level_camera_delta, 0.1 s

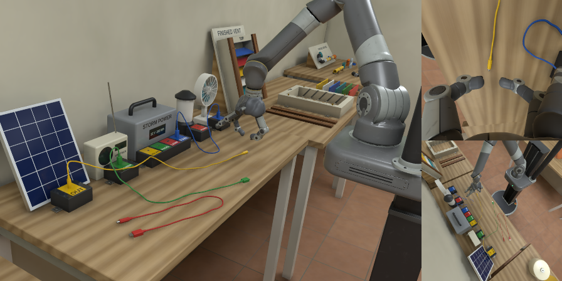R 193 573 1504, 0 100 8, -78 -5 62, 29, tips 0 -27 157, 30 125 157, 0 25 160, -30 123 159. Base. Camera 646, 3 37 93, 100 -9 0

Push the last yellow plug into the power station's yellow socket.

R505519501501499500501t500500500i500500500m500500500r500503497 B500500500
